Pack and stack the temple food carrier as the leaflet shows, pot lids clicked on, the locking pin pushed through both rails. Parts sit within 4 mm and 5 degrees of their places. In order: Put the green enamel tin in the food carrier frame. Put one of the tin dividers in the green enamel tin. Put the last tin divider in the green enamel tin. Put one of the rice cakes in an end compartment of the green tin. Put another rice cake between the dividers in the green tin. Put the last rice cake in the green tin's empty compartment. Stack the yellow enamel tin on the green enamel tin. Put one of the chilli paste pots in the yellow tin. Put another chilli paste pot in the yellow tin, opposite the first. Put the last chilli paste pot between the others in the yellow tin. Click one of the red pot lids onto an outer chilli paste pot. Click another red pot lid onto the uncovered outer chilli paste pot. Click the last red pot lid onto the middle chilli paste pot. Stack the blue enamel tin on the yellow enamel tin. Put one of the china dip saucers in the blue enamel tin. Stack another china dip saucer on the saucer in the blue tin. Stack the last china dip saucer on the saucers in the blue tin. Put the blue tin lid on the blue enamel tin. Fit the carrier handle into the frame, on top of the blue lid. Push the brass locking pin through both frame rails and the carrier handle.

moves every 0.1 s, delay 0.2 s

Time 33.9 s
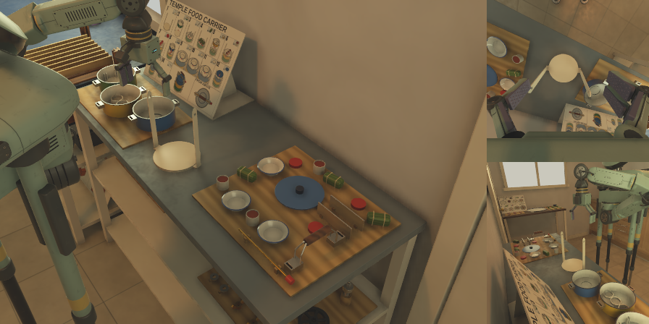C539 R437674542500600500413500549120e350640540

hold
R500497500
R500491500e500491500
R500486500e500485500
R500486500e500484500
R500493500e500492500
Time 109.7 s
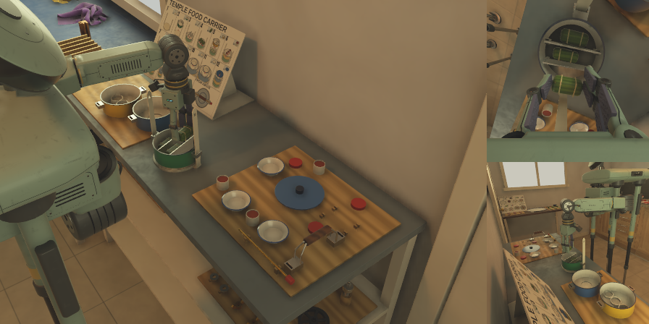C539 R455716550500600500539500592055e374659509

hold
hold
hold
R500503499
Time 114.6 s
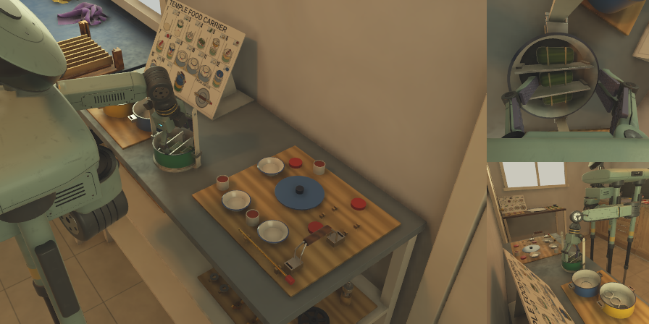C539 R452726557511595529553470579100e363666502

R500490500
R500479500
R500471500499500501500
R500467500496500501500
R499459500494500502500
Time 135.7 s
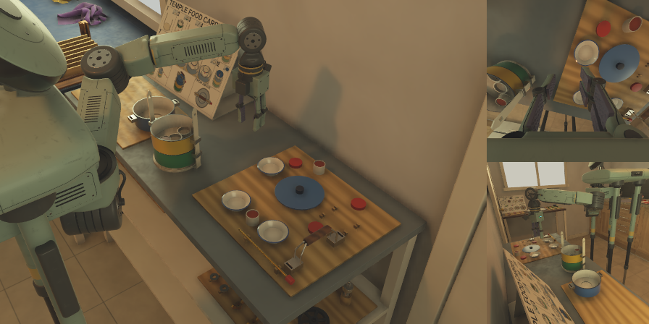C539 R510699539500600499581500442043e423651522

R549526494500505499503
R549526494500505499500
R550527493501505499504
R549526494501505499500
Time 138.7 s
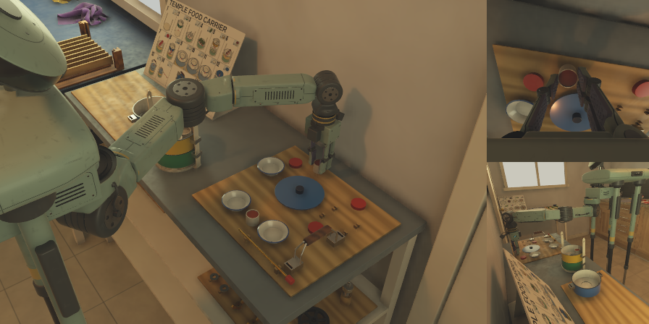C539 R554726534500600500571500430033e465667516

R475467508
R464467511
R456470513
R454474513
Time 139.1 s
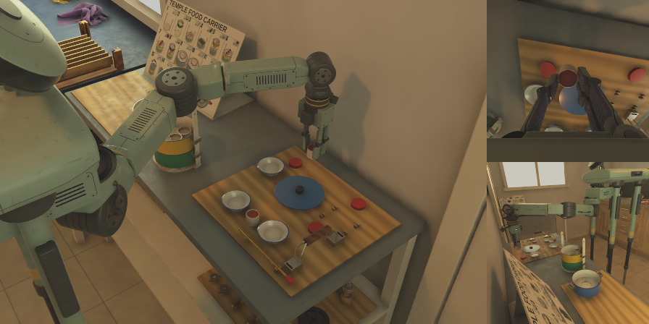C539 R544713537501600501571500430033e455659519

R452477514
R451478515
R450480515
R451481515
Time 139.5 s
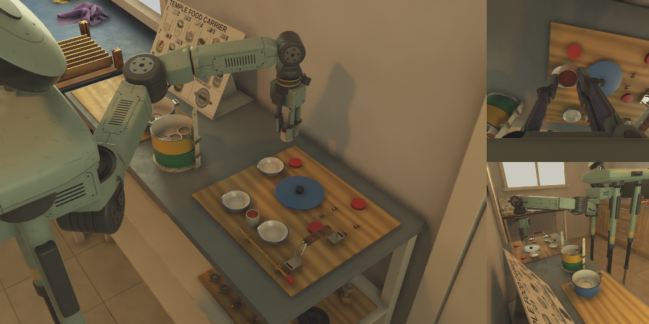C539 R525703542501600501571500430033e436653522

R451482515
R450483515e459496498
R449483515
R450483515
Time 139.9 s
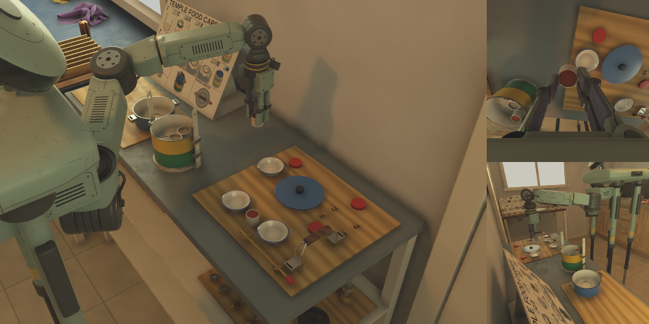C539 R504695548501600501571500430033e418650522

R450483515
R451484515
R449483515
R451483514
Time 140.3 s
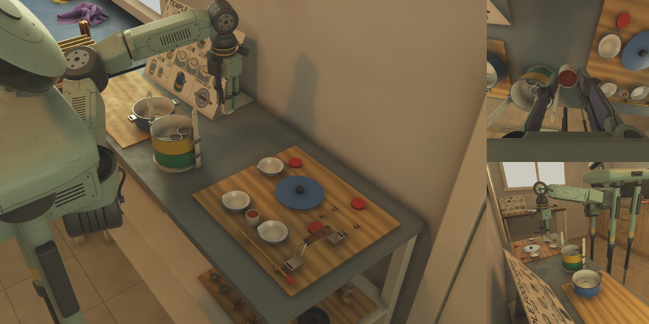C539 R482688554501600500571500430033e401648518

R452483514
R455484514
R462487511
R473491508
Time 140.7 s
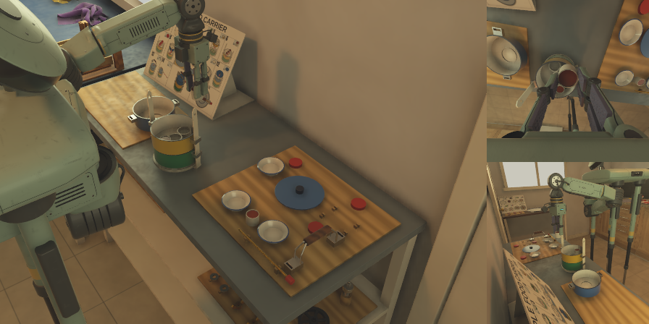C539 R462681560501600500571500430033e389646513

R486496504
hold
hold
R501500500
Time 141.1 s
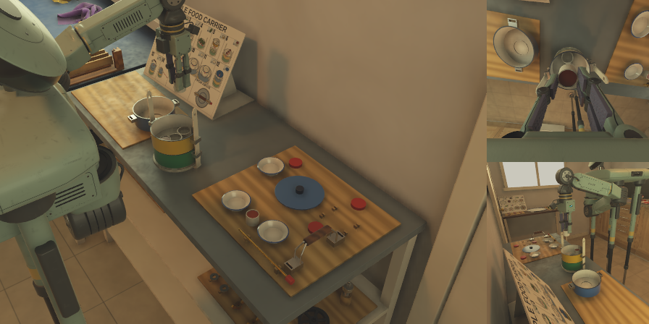C539 R454678562500600500571500430033e385646511

R501501500
R500511501
R500522501
R500534501
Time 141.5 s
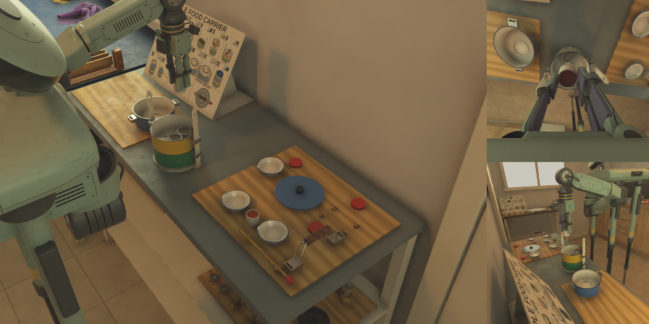C539 R455680562500600500571500430033e385646511

R500541500
R500545500
R500544500
R500539500
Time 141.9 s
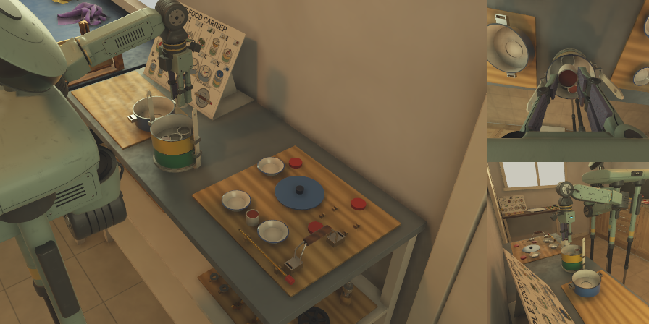C539 R455696562500600500571500430033e382654512

R500530500
R500523500
R500517500
R500510500
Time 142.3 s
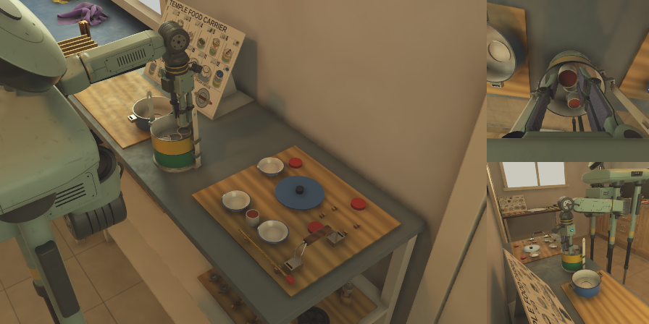C539 R455710562500600500571500430033e380661513

R500503500
hold
hold
R500502500
R500504500500501501500
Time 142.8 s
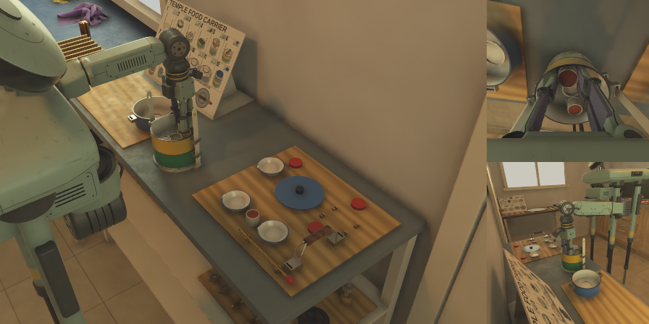C539 R455713562500600500571500430033e379662513

R500507500
R500509499
hold
R500502500
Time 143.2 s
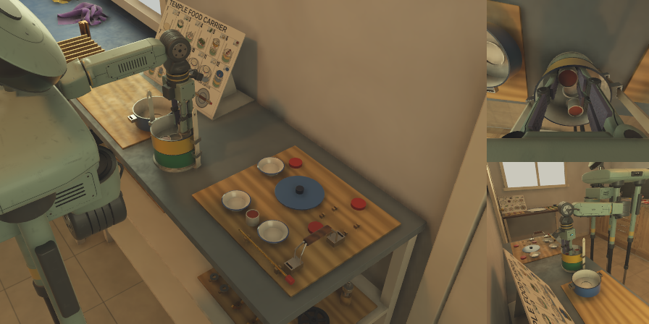C539 R455715562499600500571501429033e379663513

hold
hold
R500500500500500500510
R500500500500500500503
hold
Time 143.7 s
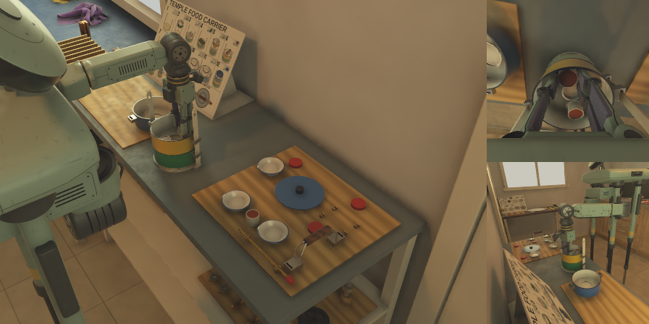C539 R455716562499600500571500429033e379663514

hold
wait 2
R500491500
R500480500
R500473499
